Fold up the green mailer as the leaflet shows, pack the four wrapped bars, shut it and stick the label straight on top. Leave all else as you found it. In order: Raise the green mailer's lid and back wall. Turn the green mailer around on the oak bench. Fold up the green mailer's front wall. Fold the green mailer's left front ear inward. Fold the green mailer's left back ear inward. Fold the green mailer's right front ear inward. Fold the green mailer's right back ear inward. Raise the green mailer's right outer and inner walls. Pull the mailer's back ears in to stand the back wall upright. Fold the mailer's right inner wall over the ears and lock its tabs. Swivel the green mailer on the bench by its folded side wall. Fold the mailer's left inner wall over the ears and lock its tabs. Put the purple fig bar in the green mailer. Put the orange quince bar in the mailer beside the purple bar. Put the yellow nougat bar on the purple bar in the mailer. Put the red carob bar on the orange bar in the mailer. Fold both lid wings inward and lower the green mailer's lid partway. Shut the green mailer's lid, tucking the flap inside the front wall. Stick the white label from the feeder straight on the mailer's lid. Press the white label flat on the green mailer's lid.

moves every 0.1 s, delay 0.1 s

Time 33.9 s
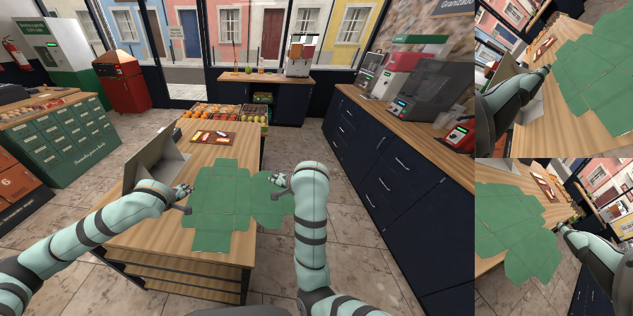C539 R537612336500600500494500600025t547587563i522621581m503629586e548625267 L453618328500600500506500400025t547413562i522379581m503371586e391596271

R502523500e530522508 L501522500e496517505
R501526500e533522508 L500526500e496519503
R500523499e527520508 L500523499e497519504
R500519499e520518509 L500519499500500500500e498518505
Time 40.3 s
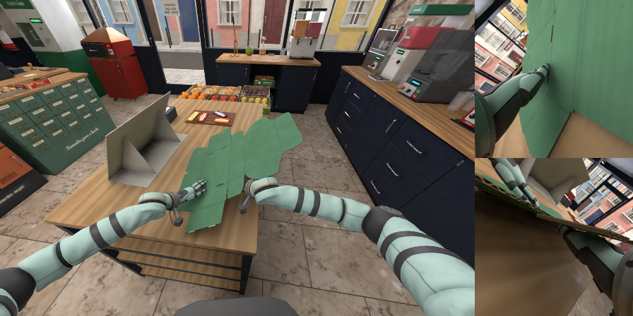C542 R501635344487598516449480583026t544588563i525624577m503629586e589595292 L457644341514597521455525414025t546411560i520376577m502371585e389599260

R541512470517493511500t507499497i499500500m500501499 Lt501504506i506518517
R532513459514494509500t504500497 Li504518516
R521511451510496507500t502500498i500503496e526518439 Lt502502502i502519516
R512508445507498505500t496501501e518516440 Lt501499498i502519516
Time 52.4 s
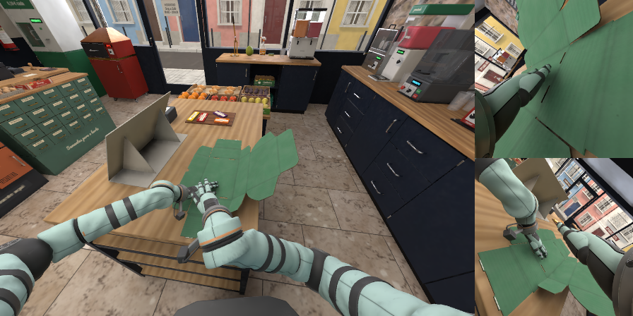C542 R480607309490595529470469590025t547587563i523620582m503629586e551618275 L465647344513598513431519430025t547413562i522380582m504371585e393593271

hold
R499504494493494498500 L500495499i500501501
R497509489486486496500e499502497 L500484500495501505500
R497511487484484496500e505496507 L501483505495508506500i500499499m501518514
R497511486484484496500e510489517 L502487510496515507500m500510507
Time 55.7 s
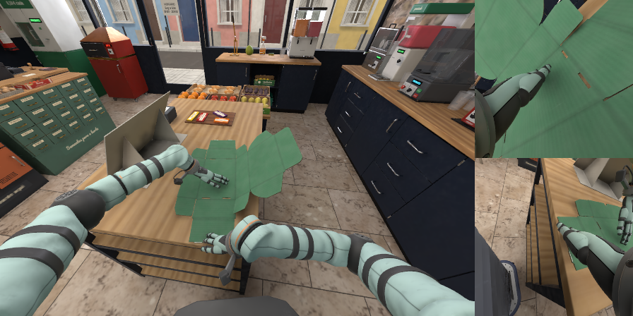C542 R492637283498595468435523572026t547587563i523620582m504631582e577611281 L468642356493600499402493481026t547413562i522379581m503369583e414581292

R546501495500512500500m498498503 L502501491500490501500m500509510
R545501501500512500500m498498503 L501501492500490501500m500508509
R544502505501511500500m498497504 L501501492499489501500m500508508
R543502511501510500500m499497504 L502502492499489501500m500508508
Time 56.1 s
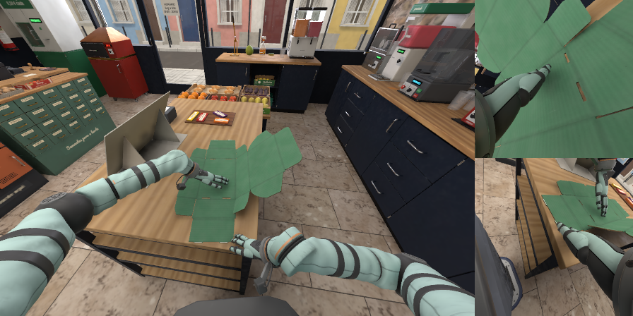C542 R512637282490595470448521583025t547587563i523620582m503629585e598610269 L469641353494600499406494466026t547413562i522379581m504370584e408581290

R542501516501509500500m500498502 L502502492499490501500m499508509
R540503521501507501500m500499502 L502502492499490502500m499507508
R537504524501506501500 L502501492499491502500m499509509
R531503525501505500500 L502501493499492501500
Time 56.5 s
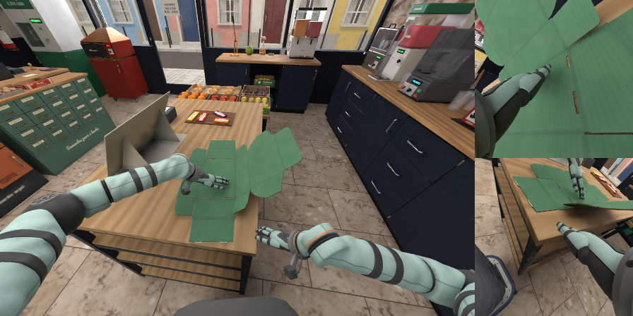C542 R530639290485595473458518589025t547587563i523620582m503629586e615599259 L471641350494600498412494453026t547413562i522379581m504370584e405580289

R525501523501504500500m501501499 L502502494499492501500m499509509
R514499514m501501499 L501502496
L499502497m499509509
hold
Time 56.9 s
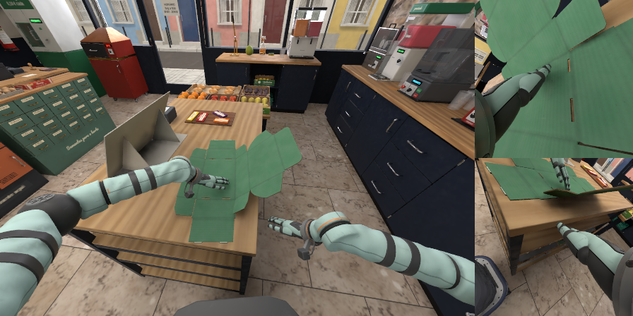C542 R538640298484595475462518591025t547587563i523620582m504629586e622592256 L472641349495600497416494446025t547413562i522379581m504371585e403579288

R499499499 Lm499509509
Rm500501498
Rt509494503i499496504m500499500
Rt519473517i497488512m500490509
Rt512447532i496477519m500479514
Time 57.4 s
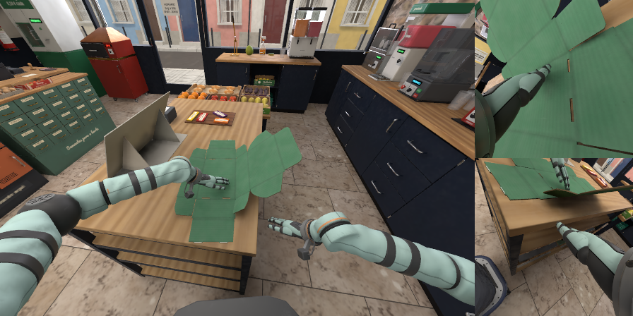C542 R538640298484595475462517591025t551585564i522618584m504627588e622592256 L472641349495600498416494446025t547413562i522379581m504371585e403579288

Rt484427539i496475518m500468515
Rt452424527i498483511m499473509
Rt457448512i499488505
Rt468471500m500492501
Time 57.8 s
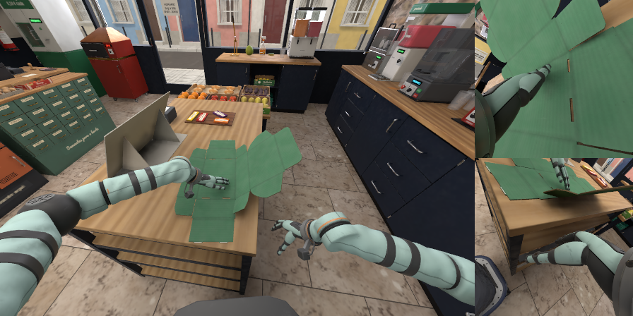C542 R538640298484595475462517591065t546518603i518595602m504597605e622592256 L472641349495600498416494446025t547413562i522379581m504371585e404579288

Rm500496500
R498497501501499499500t493495498 L498502499498500501500m499509510
R493491505507492496500t497498499i500503499 L496501502498505502500
R486485509513485492500 L493501505498510502500
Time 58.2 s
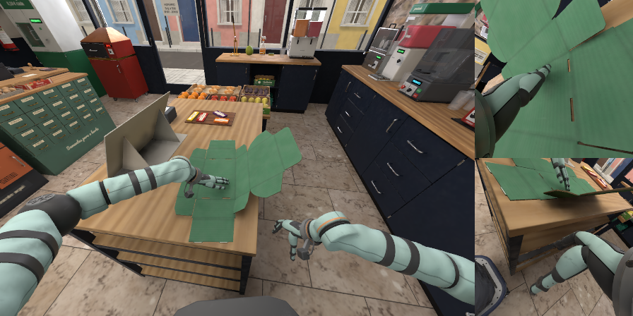C542 R538639298485596475462517591081t514490604i518586605m503589605e622592256 L472641349495600497416494446025t547413562i522379581m504371585e404579288

R481483510516483491500 L493502506499512502500m499510510
R476484509515486492500 L493502507499512501500m499511511
R462488505511501495500 L493502507499512502500
R446492501507517500500e435551523 L494502507499513502500m499511510
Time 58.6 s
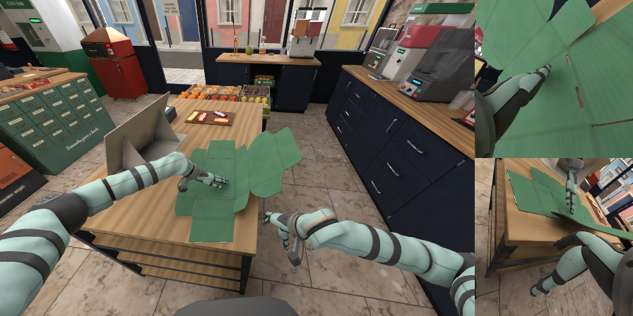C542 R529633303501600497444503583081t513489603i518588605m503589605e615595265 L469641353495600498407495464025t547413562i522379581m504372587e406580290

R438494500506524502500e417556515 L494502508499513502500m499512511
R436494501507523503500 L494502508499512503500m499508507
R436495506508518503500 L495502508499512503500m500507506
R438496512509513502500e427511508 L495502508499511503500m500508507
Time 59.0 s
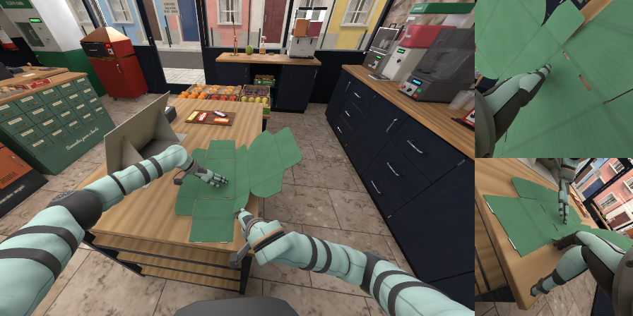C542 R506631304499600505470495595081t513489603i518588605m503589605e583616272 L468641356494600500402495480025t547413562i522379581m503372587e412581292

R439496516510511502500e437497513 L497502504499507502500m500507507
R440497518510509502500e442490514
R441498518510508502500e445484515
R443500518509508502500e450473522
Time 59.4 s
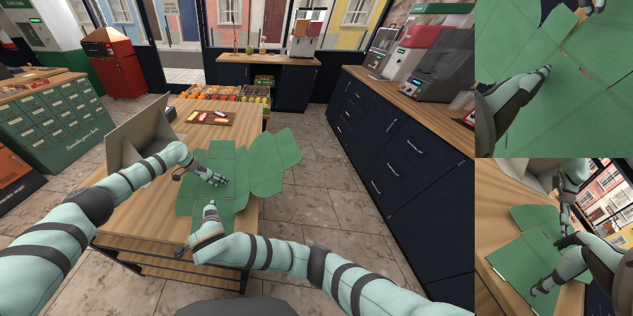C542 R476629313499598521488479597081t513489603i518588605m503589605e553617276 L467641358495600500400495492025t547413562i522379581m503371585e418581294

R450503518506504502500e460462529
R462507516502501502500e470460528
R479512510e484471520 L500501499
R494516505e495483513
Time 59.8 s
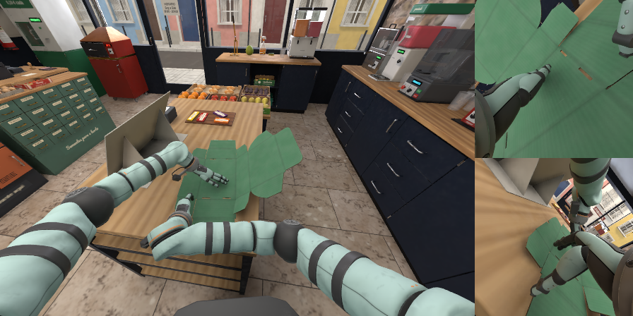C542 R456632320500596528494472596081t513489603i518588605m503589605e534603286 L467641358494600500400494492025t547413562i522379581m503371585e419581294

R500511501e500492507 Lm500508508
hold
Lm501508508
hold
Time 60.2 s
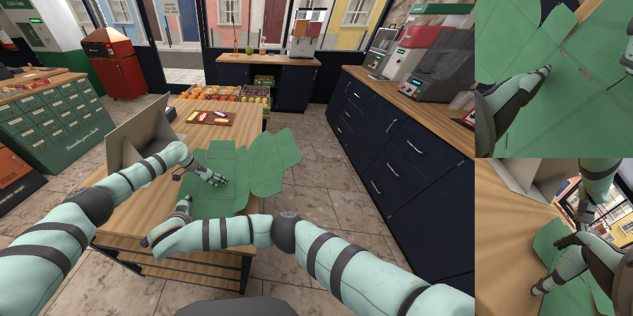C542 R455635321498596527494473596081t513490603i518588605m503589605e532598290 L467641359494600500401494492025t547413562i522379581m503371586e418581295

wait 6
Rt501499499 Lm501507507
hold
hold
Rt502500499
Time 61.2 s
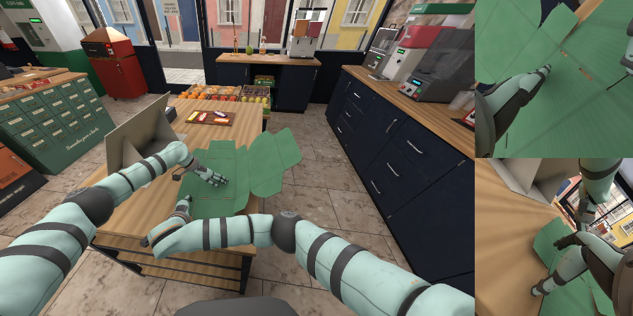C542 R455635321498596526494474596081t512490603i518588605m503589605e532598290 L467641358495600500401495492025t547413562i522379581m503371586e418581294

Rt502501500
Rt502502500
Rt502504501
R502503501t502506502
Rt502507502 Lm502507507
hold
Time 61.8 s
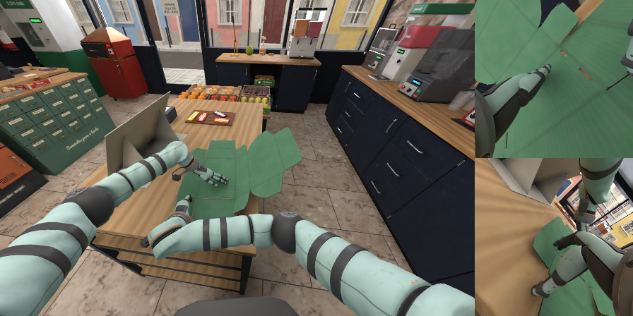C542 R455635321498596526494474596081t513490602i518588605m503589605e532598290 L467641359494600500401494491025t547413562i522379581m503371586e418581295

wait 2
Rt502505501
hold
Rt502504501
hold
Rt501503500
hold
R502503501
R507501501e505498505
R513499501e511495509
R517499497e515499507 L500501498500499503500
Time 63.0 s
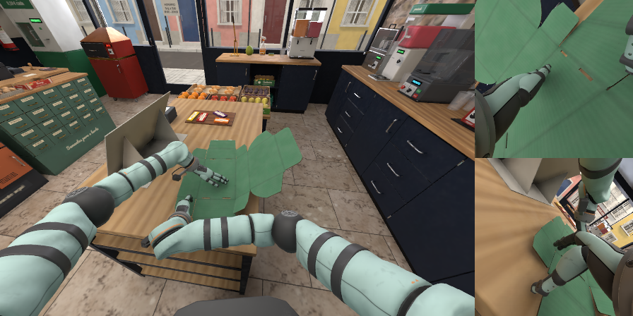C542 R456635321498596526494474596081t515493602i518588605m503589605e533598291 L467641359494600500401494491025t547413562i522379581m504371586e419581295

R520499493501499500500 L500501496500497503500
R526499488t498497501 L500501494500495502500m500507508
R533499486500498500500t496497500 L501501493499493502500
R540500488500497499500e540508502 L502501492499492502500
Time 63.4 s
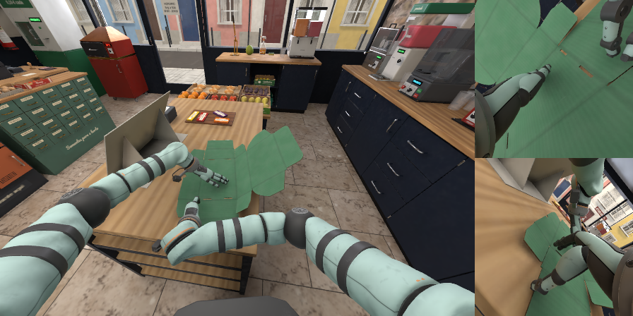C542 R465635318498596527493472596081t516494603i518588605m503589605e542600292 L468641357494600500401494487025t547413562i522379581m505371585e416581293

R546501490500497499500t496500499e546507500 L502501492500491502500m499508508
R550500493500497499500t496501500 L502502492500491502500
R552500498500497499500t495502500 L502502492499490501500e491496498
R552500503500497499500t495503501 L502502491499490501500m499507507
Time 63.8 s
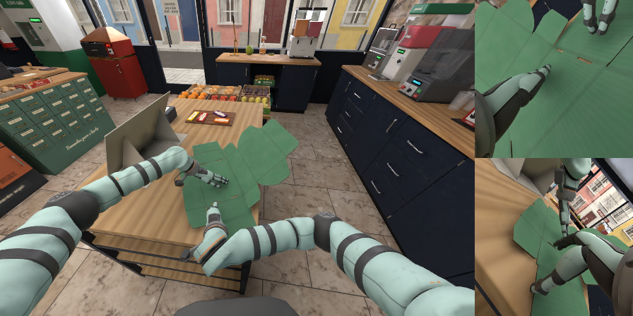C542 R483635313496596527488472595081t515491603i518588605m503589605e562604292 L468641355494600499403494475026t547413562i522379581m504371585e411581291

R551500507500497500500t495504501e555477504 L502502492499490502500m500507507
R547500510500497500500t496505501e551470504 L502502492499491502500
R540500512500497499500e542471501 L502501493499492502500
R524500509t496503500 Lm501508508
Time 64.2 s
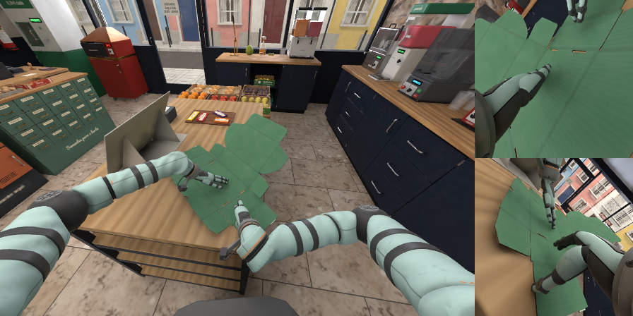C542 R504635316494596527484472595081t514493604i518588605m503589605e585595293 L469641352494600498408494461026t547413562i522379581m503371585e407579290

R509500504t496501499 L500502497
Rt497500499
hold
Lm502508508
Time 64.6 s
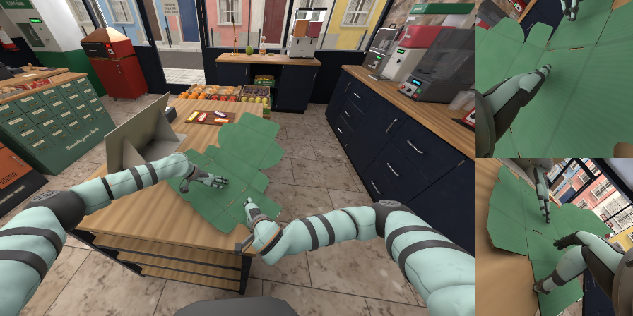C542 R511635318495596527482472594081t512494603i518588605m503589605e591590293 L470641351494600498410494458025t547413562i522379581m502371585e406578290

hold
Rt499501500
Lm503508508
hold
hold
Rt499500500
Lm503508508
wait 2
Rt500501500
hold
Lm503508509
hold
Lm504508509
Lm504507508
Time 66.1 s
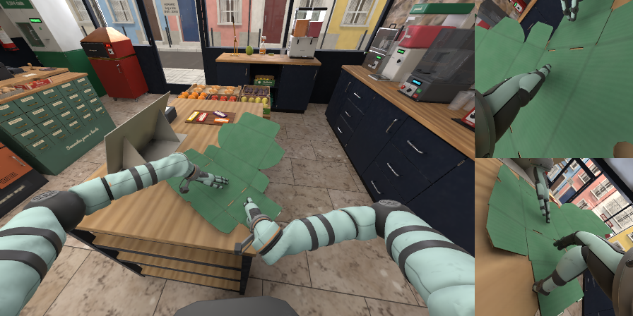C542 R511635318495596527482472594081t513494603i518588605m503589605e591590293 L470641351494600498410494457026t547413562i522379581m503371585e406578290

hold
Rt501500500 Lm503508508
Lm503508508
Lm503507507
Lm503507506
Lm503506506
L499503497498500502500m503506505
Lm503506505
R500499500 Lm503506505
R502499505 L499504498m503506504
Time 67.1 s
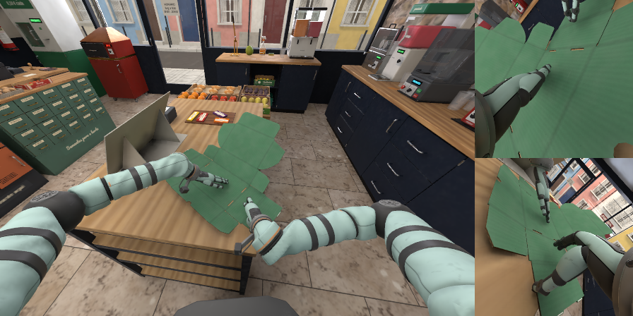C542 R511635318495596527482472594081t513494603i518588605m503589605e591590293 L470641351495600498410495457025t547413562i522379581m504372587e406578290

R505499510 L499505497m503505503
R511499511 L500505496499499502500m503505503
R518500512500499500500 L502503496499498502500m503506504
R523502514500498500500t497502500e521479498 L503502495499496502500m503504503
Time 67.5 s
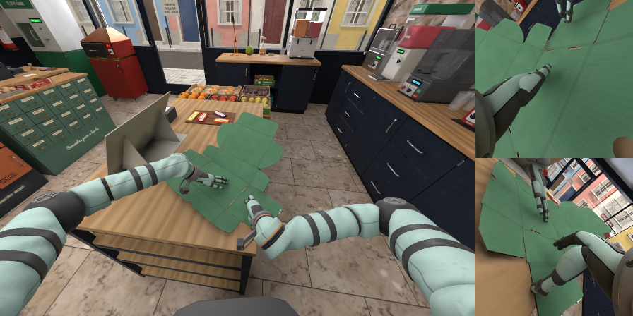C542 R513635321495596527482473595081t515492602i518588605m503589605e594588293 L470642351495600498410494456026t547413562i522379581m504370583e406579290

R527504517501498500500e523477497 L504501493499494502500m502503503
R529505521501498500500t495502500 L504501493498494502500m502507508
R530505524501498500500t495502500 L504501494498494501500m501508509
R528503526501498500500t495502500 L504501494499493501500i501501501
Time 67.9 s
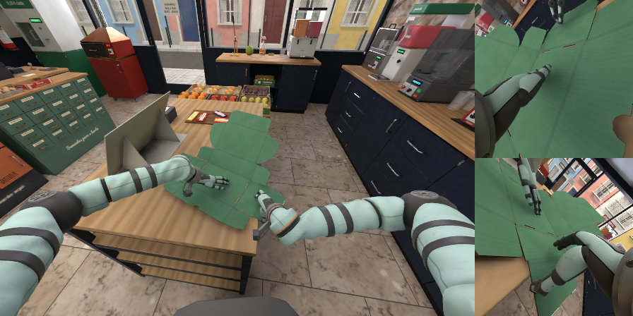C542 R524636329494596526480473594081t515492602i518588605m503589605e603579292 L472642349494600497414493449026t547413562i522379581m505369581e405578290

R526500527501498500500 L504502493499493501500m500508509
R523499528501498500500e509482498 L504502492499493501500m500508510
R521499529501498500500 L504501492499493501500
R518499530500498500500 L504502493499493502500m501509510
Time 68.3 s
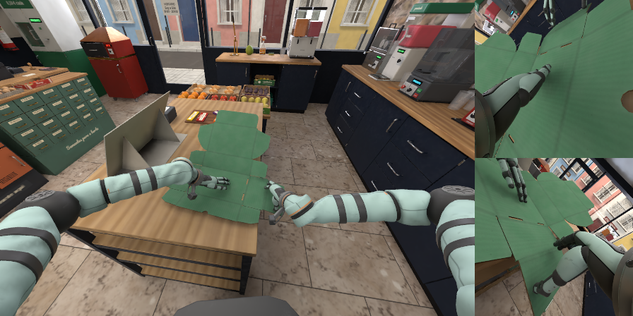C542 R535637341493596527477473593081t511493602i518588605m503589605e609570289 L473642347495600497420494440026t547413562i523380581m504370583e404577289

R516498532t500501500 L504502493498493502500
R514498533500499500500t501501501 L504502493498493501500
R511498533501498500500t502500501 L505503493498493501500
R508499533501498500500e490494510 L505503493498493502500m502509510
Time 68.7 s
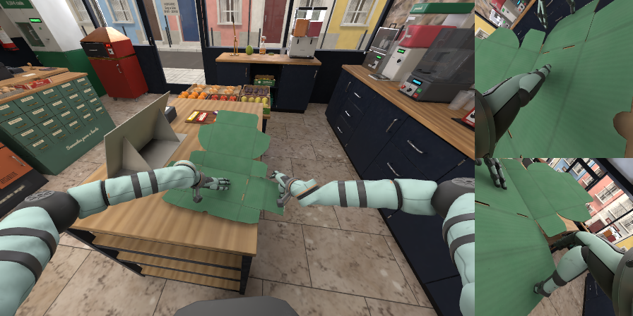C542 R541637353493596526475473593081t510494602i518588605m503589605e609566290 L475641346495600496426494433025t547413562i523380581m503370584e403577289

R506498534t502500500e486494513 L505503493498494502500
R504498535500499500500t502501500e483497514 L505503493498494501500m502510510
R502499534500498500500e480498515 L505503493498493501500m503510510
R499499534501498500500e477499516 L506503494497493502500
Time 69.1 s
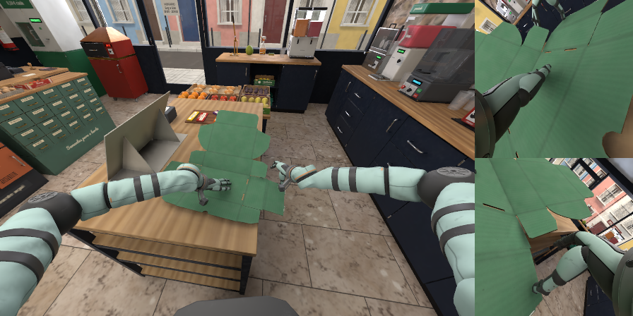C542 R545637368492596526472473592081t512493603i518588605m503589605e604564295 L477641344496600496434495425026t547413562i523380582m503370585e404579289

R496499534501499500500t500498500 L506503493497493502500
R493499533500499500500t500496500 L506503493497494501500m504510510
R491498532500498500500 L506503494497494501500
R490498530 L506503494498494501500
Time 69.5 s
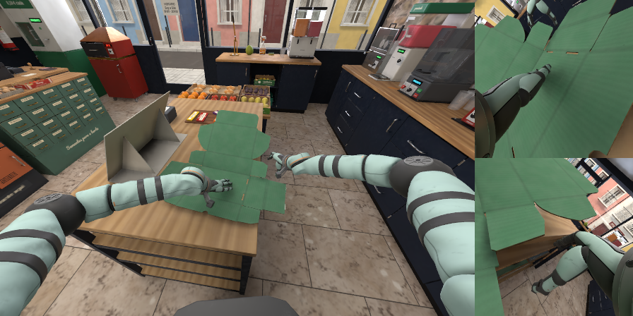C542 R544637386491596525470473591081t513492603i518588605m503589605e592563302 L480641342497600496444495418025t547413562i523380582m502370585e406580289

R489498527501499500500t500499500 L506503494498494501500m505511511
R490498522 L505502494497496501500
R491498517 L505502494497497501500m506511511
R493499512 L504503495497498501500
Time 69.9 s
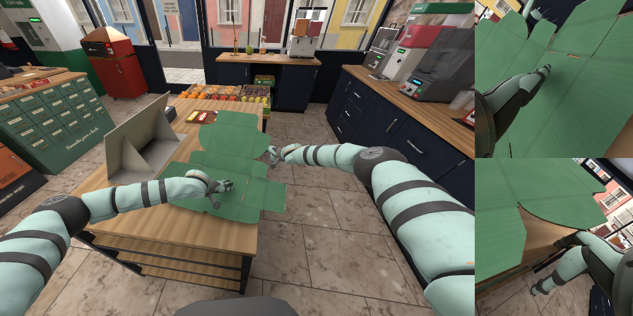C542 R539637398490596525467473591081t513490603i518588605m503589605e575562308 L482641341497600496451495413025t547413562i523380582m502371585e407582289

R494497507501500499500 Lm506511510
R496497503
R499498500500500500500 L502503496
Lm506511510
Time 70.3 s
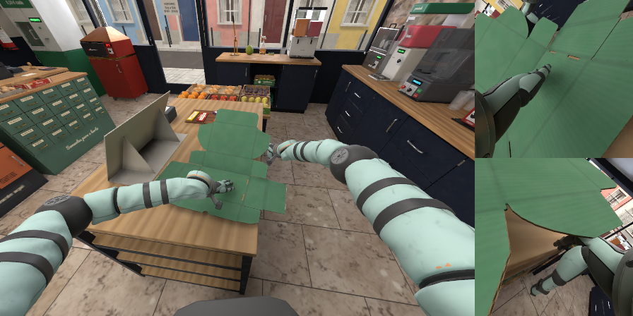C542 R537637402490596526467472590081t513490603i518588605m503589605e564562310 L483641341497600496454495411025t547413562i523380582m503371585e408582289

hold
hold
Lm506511511
hold
Lm507511511
hold
Lm507512511
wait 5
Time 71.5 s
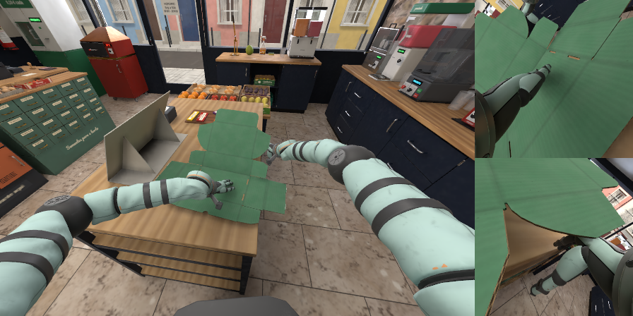C542 R537637402490596526467473590081t513490603i518588605m503589605e564562310 L483641341497600496454495411025t547413562i523380582m504371586e408582289

hold
hold
Lm507512510
hold
hold
hold
Lm506511511
hold
hold
hold
hold
hold
hold
hold
Lm505512511
hold
hold
hold
hold
hold
hold
hold
hold
hold
Lm504511510
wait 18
Lm504510510
hold
hold
hold
hold
hold
Lm504511511
hold
hold
R503499495 Lm505510510
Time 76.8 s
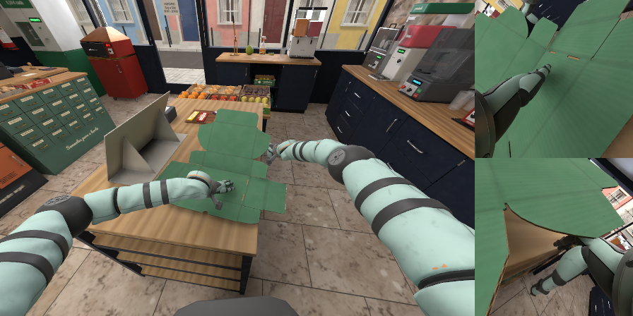C542 R537637403490596526467473590081t513490603i518588605m503589605e564562310 L483641341497600496454495411025t547413562i523380582m503371586e408582289

R513495485498500499500 Lm505511510
R522488474497500499500
R524483468497500499500
R524484466496500499500
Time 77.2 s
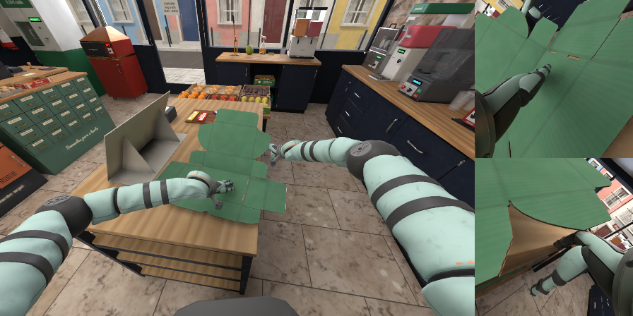C542 R542635397492597524467475591081t513490603i518588605m503589605e577558308 L483641341497600496454495412025t547413562i523380582m504371586e408582289

R517489460495501500500
R508492454495503500500e535485483 L500502497
R501495448495505499500 L500496497e503492505
R496497443495506499500 L501490496
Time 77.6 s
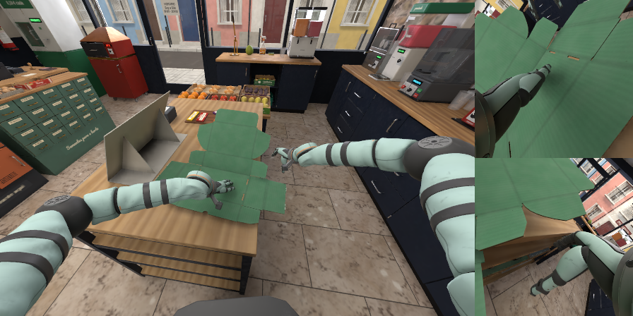C542 R549630380494598519469480593081t513490603i518588605m503589605e596550301 L483641341497600496454495411025t547413562i523380582m503371586e408582289

R493497441494507499500 L501488496
R492497441494507499500 L500488498498501501500m501507506
R492498440494507499500e512495490 L501491504499506501500m498496497
R491499441494507499500e507496494 L503496509499511500500m496493494
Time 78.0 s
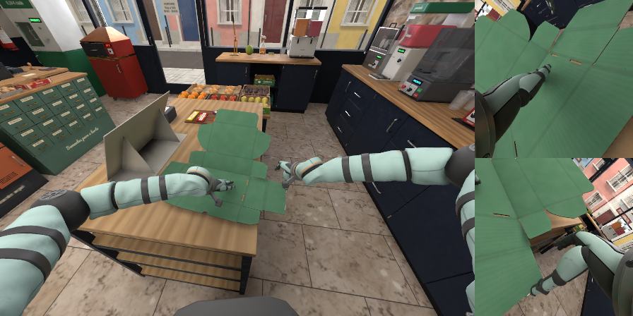C542 R546629355497599513478487597081t513490603i518588605m503589605e607548293 L483637340496600494453493412020t547413562i523380582m508382595e407578290

R487502443495506499500e501501499 L502504506499509500500m496490490
R482504445495505499500 L501510502m497494494
R478506446495504499500 L500513499m499496496
R476509447495504499500 L499513498
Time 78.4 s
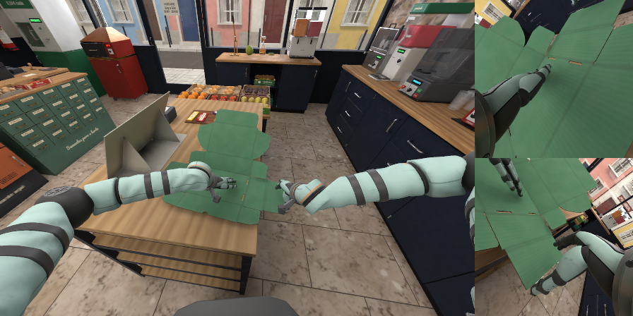C542 R541630331499600507487493599081t513490603i518588605m503589605e608549292 L484639343495600493443491418024t547413563i523380582m504373587e410578292

R477511451497503499500e479523516 L499508499m500500499
R481514459499503499500e477526515 L500504500500500500500m500503503
R491519476504502500500e485530507 L500503500i499500500
R500523491510500501500e494533498 Lm500502503
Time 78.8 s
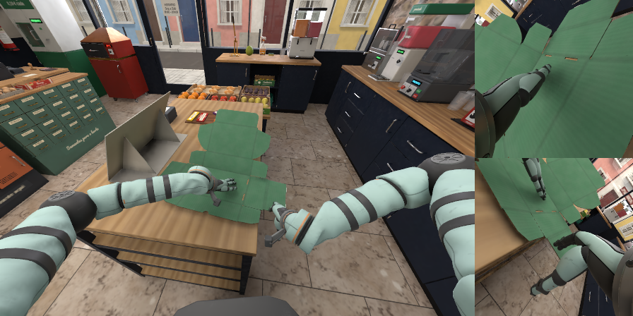C542 R532634310500600503492497600081t513490603i518588605m503589605e600559299 L485642344496600495443494418027t547413562i523379581m504368581e410580292

R504526498513500501500e499534493
R505525500513500501500e502534489 Li499501501m500503504
R504515500508500501500e503522491 Lm500505506
Re502508496 Lm500506507
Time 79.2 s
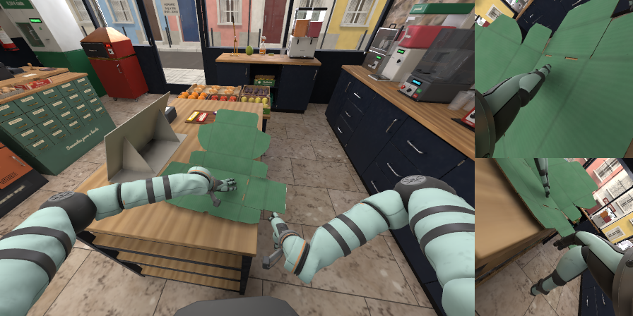C542 R533646309499598520493480598081t513490603i518588605m503589605e599574296 L485642344496600495443494418027t547413562i522379581m504367581e410581291

hold
Lm500506507
Lm500506507
R500499499 Li500501502m500506508
R500499498 Lm500507508
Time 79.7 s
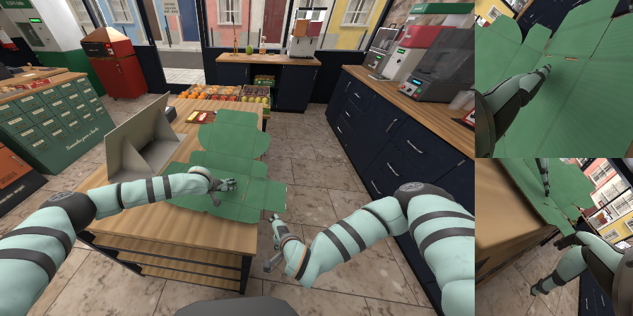C542 R533647309498597522493478597081t513490603i518588605m503589605e600576295 L485642344496600496443494418027t547413562i522379581m504368582e410581291

Lm500508509
R499499499
R499499499 L499502498i501501501m500510511
hold
